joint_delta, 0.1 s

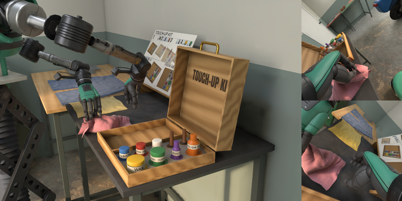R joints 15 81 -39 93 118 -51 -77, 385 -387 101, 0 -1 -100, 42 91 -1, 56, tips 15 11 124, 21 82 126, 4 82 126, -12 82 122, -27 84 109. L joints 51 -14 -92 69 -105 49 143, 212 -303 73, -3 -6 -100, 39 92 -7, 0, tips 16 -38 123, 22 -52 126, 5 -50 125, -12 -47 122, -28 -88 110. Torso joints 385. Base. Camera -451 -1261 509, 70 64 -31, 66 -75 -3

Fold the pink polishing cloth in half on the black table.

R486501499499516511483490t500505500i499495500m500495500r500495500l500495500 Lt504468483i496526487m499509494r500500500l500499500 B500500500
